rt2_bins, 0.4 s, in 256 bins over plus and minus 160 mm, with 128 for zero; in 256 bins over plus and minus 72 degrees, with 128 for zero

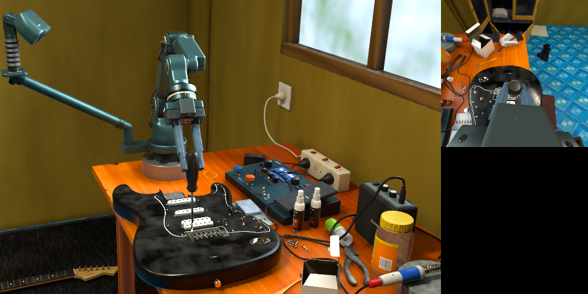R 457 -96 926, 64 -7 -76, -12 -99 -1, 23. Camera 1474 -485 1359, -86 38 -34, 40 92 3

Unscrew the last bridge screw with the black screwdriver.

0 128 128 129 129 128 168 255
